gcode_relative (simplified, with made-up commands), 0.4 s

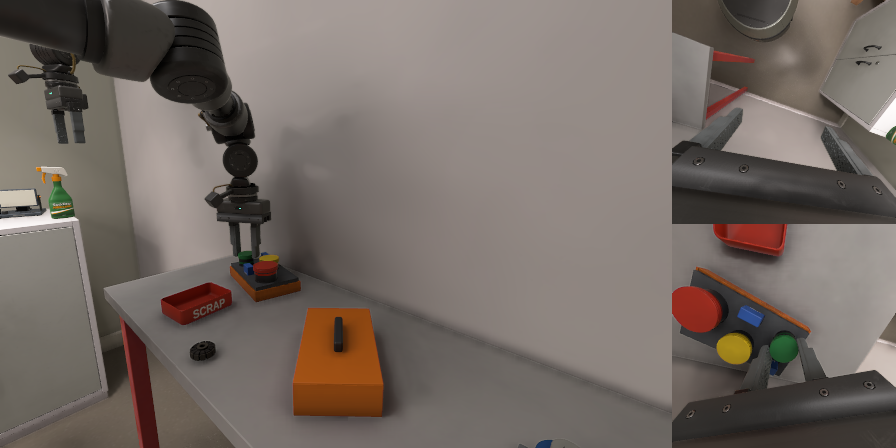R 635 -183 61, 0 0 -100, -37 93 0, 37. L 478 290 316, 0 0 -100, 0 100 0, 110. Base. Camera 169 -759 289, 80 56 -22, 57 -82 1

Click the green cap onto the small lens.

T1 G91 G1 X-0.5 Y0.5 Z-21.7 A0.0 B0.0 C0.0 S30.6
